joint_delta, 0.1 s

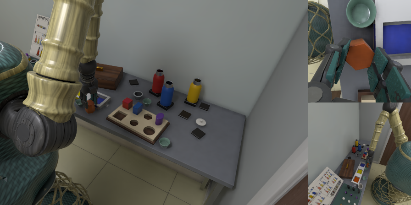R joints 148 -4 30 139 -54 -10 8, 443 3 70, 4 10 -99, 95 -30 1, 41. Torso joints 634. Base. Camera -137 -627 765, 71 32 -63, 48 -87 10

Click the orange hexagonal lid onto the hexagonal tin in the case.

R506523513501508472492488 B500500500
